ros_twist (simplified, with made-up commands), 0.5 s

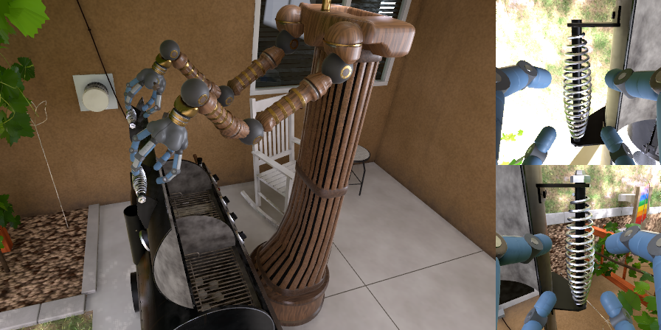R 891 -17 1593, 56 0 -83, 59 -71 39, 89, tips 0 -54 179, 55 0 179, 0 54 179, -55 0 179. L 891 490 1594, 56 0 -83, -59 -71 -40, 89, tips 0 54 179, 55 0 179, 0 -54 179, -55 0 179. Camera 910 1401 2169, -31 -79 -53, -94 33 5

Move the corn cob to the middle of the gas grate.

right_twist: {linear: {x: -0.003, y: 0.002, z: 0.001}, angular: {x: 0.00, y: 0.00, z: 0.00}}
right_gripper: {position: 0.089}
right_thumb: {thumb_x: 0.000, thumb_y: 0.000, thumb_z: 0.000}
right_index: {index_x: 0.000, index_y: 0.000, index_z: 0.000}
right_middle: {middle_x: 0.000, middle_y: 0.000, middle_z: 0.000}
right_ring: {ring_x: 0.000, ring_y: 0.000, ring_z: 0.000}
left_twist: {linear: {x: -0.002, y: 0.002, z: 0.001}, angular: {x: 0.00, y: 0.00, z: 0.00}}
left_gripper: {position: 0.089}
left_thumb: {thumb_x: 0.000, thumb_y: 0.000, thumb_z: 0.000}
left_index: {index_x: 0.000, index_y: 0.000, index_z: 0.000}
left_middle: {middle_x: 0.000, middle_y: 0.000, middle_z: 0.000}
left_ring: {ring_x: 0.000, ring_y: 0.000, ring_z: 0.000}
